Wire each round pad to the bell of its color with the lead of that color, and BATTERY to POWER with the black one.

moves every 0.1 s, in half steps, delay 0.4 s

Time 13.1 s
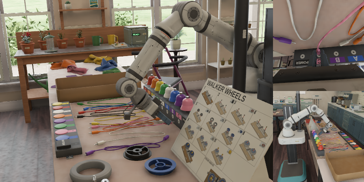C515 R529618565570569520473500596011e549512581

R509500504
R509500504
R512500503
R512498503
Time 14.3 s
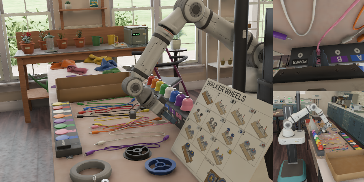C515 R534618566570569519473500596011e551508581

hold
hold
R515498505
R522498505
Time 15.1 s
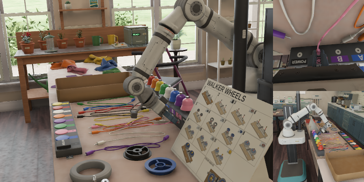C515 R536618567569570519473500596011e552506582

R517498505
hold
R517498505
hold
hold
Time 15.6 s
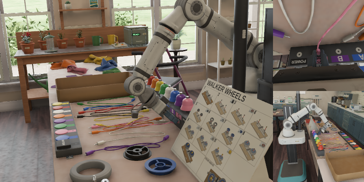C515 R536618567569570519473500596011e552506582

R519498506
R521498507
hold
R522498505501500492500
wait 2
R510498502502500496500
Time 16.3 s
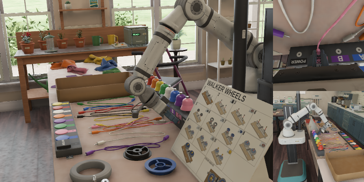C515 R536618567569570519473500596011e552506582

R502498501501500498500
R498498499
hold
hold
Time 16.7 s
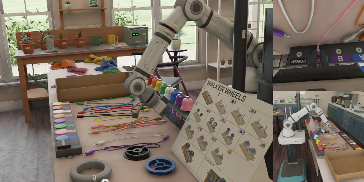C515 R537618567569570519473501596011e552506582

R498498499500500500510
hold
hold
hold
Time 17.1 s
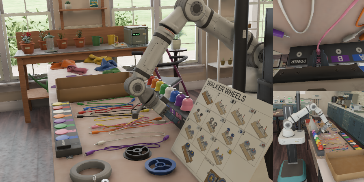C515 R537618567570569519473500596011e551507581

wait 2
R496486500
R489470500500502500500
R480460506499510502500
R473460516499518502519
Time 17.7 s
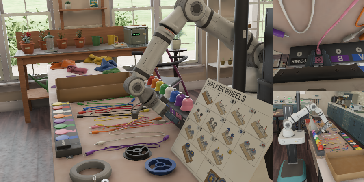C515 R536618567570569519473500596021e551507581

R468474532499526502500
R468492547501534503500
R467502555501538503500
R465504559500538500500
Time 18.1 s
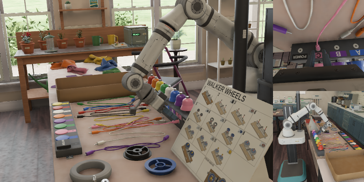C515 R533612568570570516478500597021e552503585

R467504555498536499500
R471504551501532498500
R479502537501524498500
R486502522500514500500
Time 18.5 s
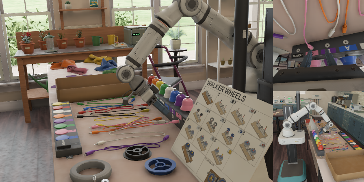C515 R526610577571571498503500600040e549503597

R493502510500506500500
hold
hold
hold
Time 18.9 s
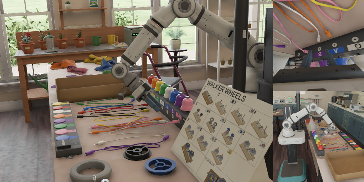C515 R520611587570570483523500597040e546504606

R508514497500502500484
R516532494
R518550493500504500500
R517558492
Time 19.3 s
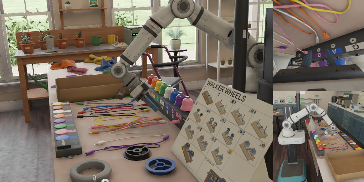C515 R520611588569570482525500597040e546505606

R511546494500502500500
R508528497
R504514500
R502508501
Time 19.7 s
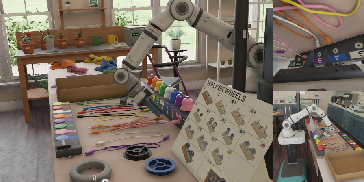C515 R523620586569570481527500596024e544508606

R500504500
hold
R500502500500500500476
hold
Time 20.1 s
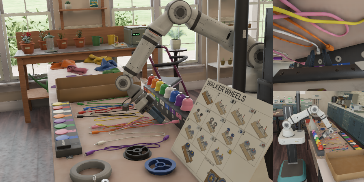C515 R525625586569570480527500596024e542511605

hold
hold
hold
hold
hold
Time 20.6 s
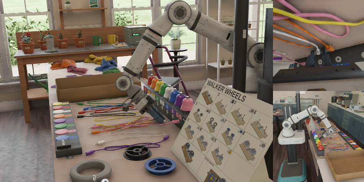C515 R524625586569570481527500596013e542511605

hold
R496486498
R492472499499498502500
R487456505500490504500
R483452514500484504500
R483464528500478504500
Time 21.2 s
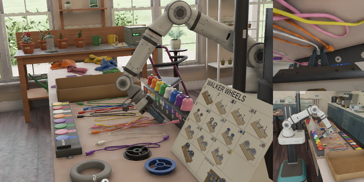C515 R524624586569570481527500596011e543510605

R484484541499472506500
R484496550500468504500
R485500553501468503500
R485500554502468501500
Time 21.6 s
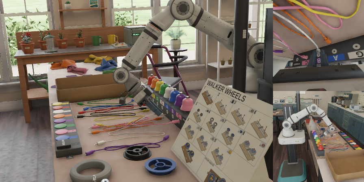C515 R521615589568572488517501599011e545506605

R485498554501468498500
R485498553502470496500
R486500551502474495500
R492502542502482495500
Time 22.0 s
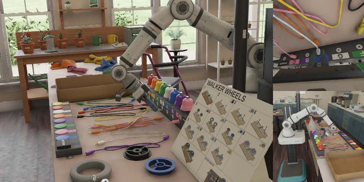C515 R518615600568574503494501600011e545507606

R497508531502488496500
R507514518
R515520511
R511514505
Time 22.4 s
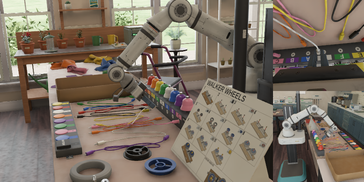C515 R515615610568571517475501597011e543509608

hold
hold
R511500500
R520500504
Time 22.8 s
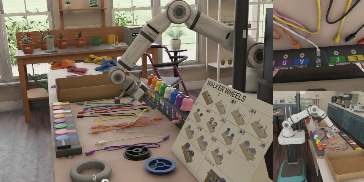C515 R517618613568570519473501596011e542510609

R522500505
R519500506503500499500
R517498505
R518498504501500498500
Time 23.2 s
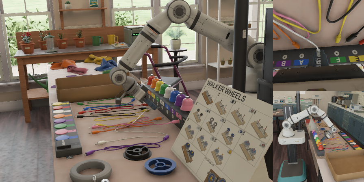C515 R519618613568570519473501596011e543509609

R522498505
R524500506
R522500505
R520500504501502494500
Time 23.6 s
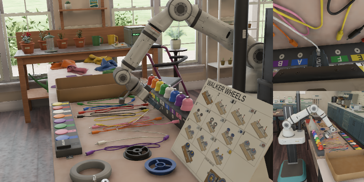C515 R522618614568571519473500596011e544507609

hold
hold
hold
R506500501502500496500
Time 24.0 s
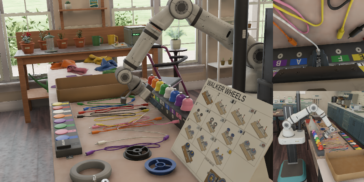C515 R523618615568571519473500596011e545506609

R500500500501500498500
R498500499
hold
hold
R498500499499500502510
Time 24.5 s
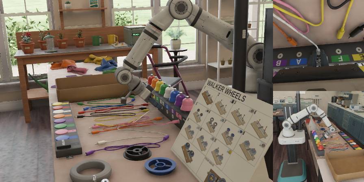C515 R523618615569570519473500596011e544506609

hold
hold
hold
R500498500
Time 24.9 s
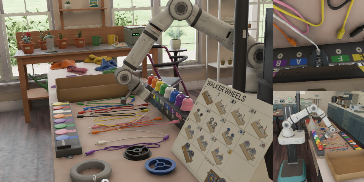C515 R523618615569570519473500596011e544507609

hold
hold
hold
R495486498
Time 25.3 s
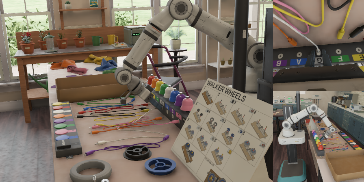C515 R523618615568571519473500596021e545506609

R490470493500498500500
R486458478500494500500
R487458459499486502519
R492474433497476501500
R499490412497470501500
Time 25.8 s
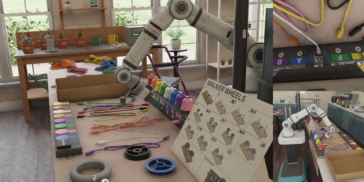C515 R522615614568571519473500596021e545505609

R503502399497466503500
R506504393496466505500
R507502391496466505500
R504504392496466505500
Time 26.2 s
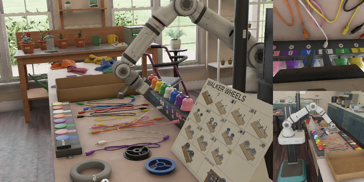C515 R520609601564571529458501591032e549503599

R502504392496466505500
R503502390495468507500
R503502390493468506500
R503504394493470506500
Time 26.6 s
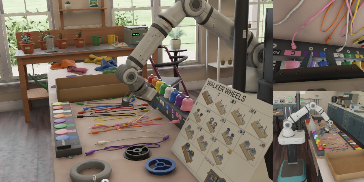C515 R521610578552574542436502577040e553503583

R502504426496480505500
R500500470
hold
hold
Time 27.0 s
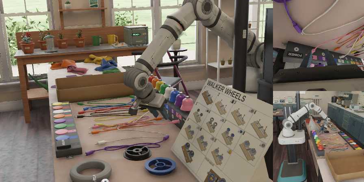C515 R522611555538578550420501560040e559507568

hold
hold
hold
hold
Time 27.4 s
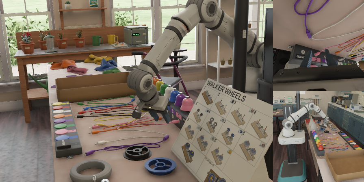C515 R522611551536579550418501557040e560507566

R500500496500504500500
R500500491501508498500
R498502484503516497500
R499500478506524496500
R499500473508530492500
R499500473509532491500
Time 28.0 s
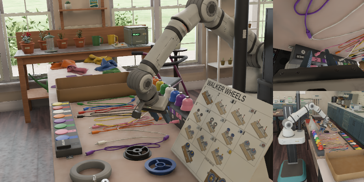C515 R522611550537579549419501558040e560508566

R499500473508530492500
R500500476508526492500
R499500482505518493500
R499500488502510496500
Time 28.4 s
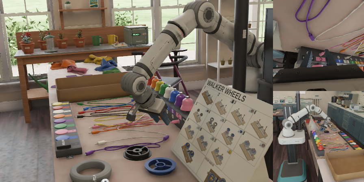C515 R521611546549575545431501572040e555516564

R501500494
R501500498500502500500
R500500500
hold
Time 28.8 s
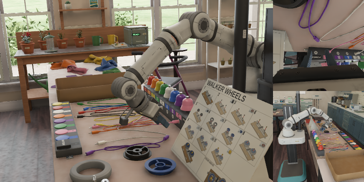C515 R521611541559570540444500583040e552523564

R500502500500500500491
R505514498500502500500
R510530498500504500500
R513548501500506500500
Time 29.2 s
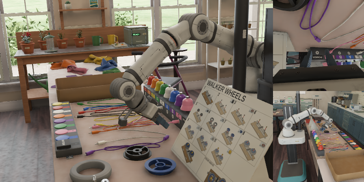C515 R521611540560570539445500583040e552523564

R514558504500506500500
R511548505
R507528503
R504514502
